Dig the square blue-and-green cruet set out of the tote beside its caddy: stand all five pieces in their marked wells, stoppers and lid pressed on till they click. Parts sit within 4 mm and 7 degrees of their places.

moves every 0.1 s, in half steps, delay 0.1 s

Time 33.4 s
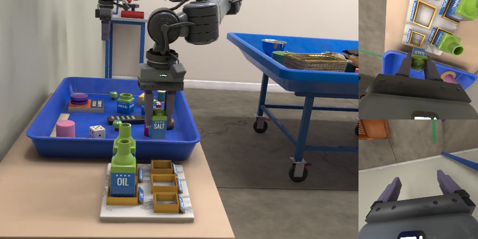C519 R426569703500600500510500401094e504509658 L499578462500600501403500477034e534508531

L518506393498510500500
L520512396500510500500e514474402
L517518397500510500500e511468406
L514528411498508501500
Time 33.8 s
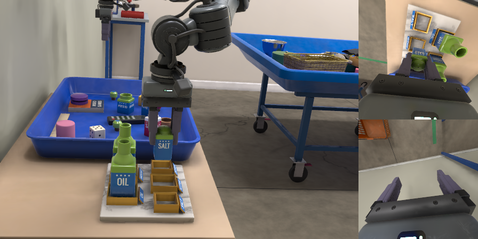C519 R426569703500600500510500401094e504509658 L503580438500600501401500485034e536504509

L514536429498506500500
L509538457498504500500
L503534480
L501522496
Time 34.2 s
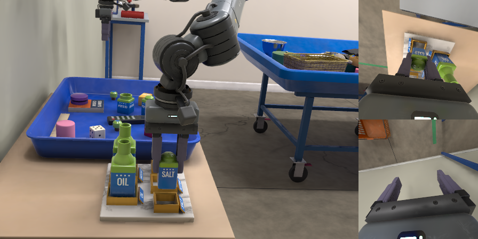C519 R426569703500600500510500401094e504509658 L505587422500600500401500490034e537497492

hold
hold
L500510500
L500520500
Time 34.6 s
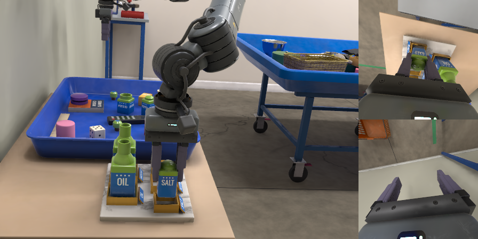C519 R426569703500600500510500401094e504509658 L506589422500600500401500490034e537496491

L500522500
L500522500500500500513
L500522500
L498518501
